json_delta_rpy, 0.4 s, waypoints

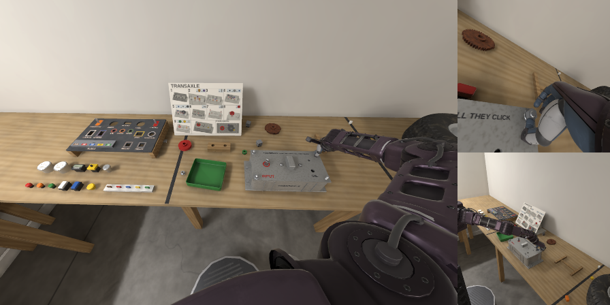R 423 -591 103, 0 0 -100, 60 -80 0, 14, tips 15 21 90, 14 58 92, 6 37 62, -8 34 56, -18 33 50. Base. Head -20 50. Camera 123 -30 671, 60 -22 -77, -34 -94 0

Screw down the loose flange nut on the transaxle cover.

{"arm": {"position": {"x": 3.6, "y": 19.9, "z": -0.1}, "thumb": {"thumb_x": -1.0, "thumb_y": 1.0, "thumb_z": 0.0}, "index": {"index_x": -0.1, "index_y": -0.1, "index_z": 0.0}, "middle": {"middle_x": 0.0, "middle_y": 0.0, "middle_z": -0.1}, "ring": {"ring_x": 0.0, "ring_y": 0.1, "ring_z": 0.1}, "little": {"little_x": 0.2, "little_y": 0.0, "little_z": 0.1}}, "base": {"forward": 0.2, "left": -0.1, "turn_left": 0.0}}
